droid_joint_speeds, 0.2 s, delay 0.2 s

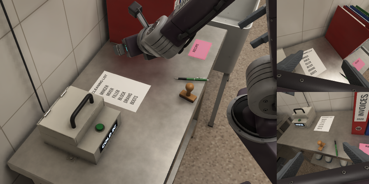R joints 7 25 133 79 53 35, 380 -18 254, 17 77 -62, 95 -28 -9, 110. L joints 59 5 138 83 43 57, 384 380 325, 77 -4 -64, 3 -99 10, 108. Torso joints 805. Camera -244 612 856, 63 -24 -74, -36 -93 0

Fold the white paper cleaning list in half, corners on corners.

[-0.14, 0.00, -0.02, 0.10, -0.10, 0.01, 0.73, -0.15, 0.19, -0.34, -0.50, -0.02, -0.73, 0.05, 0.000]
